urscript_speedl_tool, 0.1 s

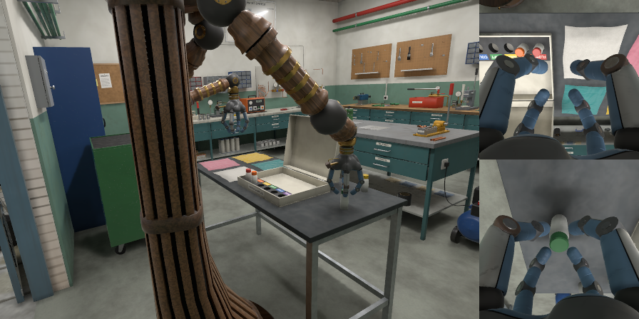R 459 501 1232, 0 100 0, 28 0 96, 47, tips 0 -33 179, 33 0 179, 0 33 179, -33 0 179. L -37 261 1679, 0 100 1, -96 0 28, 56, tips 0 37 179, 38 0 179, 0 -38 179, -38 0 179. Base. Camera 590, -1 26 97, 100 5 0

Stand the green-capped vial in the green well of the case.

speedl(in_tool([0.000, 0.000, 0.000, 0.00, 0.00, 0.00]), a=5) # right
rq_move(201) # right
set_thumb([0.000, 0.026, 0.000]) # right
set_index([-0.026, 0.000, 0.000]) # right
set_middle([0.000, -0.027, -0.001]) # right
set_ring([0.026, 0.000, 0.000]) # right
speedl(in_tool([0.000, 0.000, 0.000, 0.00, 0.00, 0.00]), a=5) # left
rq_move(182) # left
set_thumb([0.000, 0.000, 0.000]) # left
set_index([0.000, 0.000, 0.000]) # left
set_middle([0.000, 0.000, 0.000]) # left
set_ring([0.000, 0.000, 0.000]) # left
set_base([0.000, 0.000, 0.00])
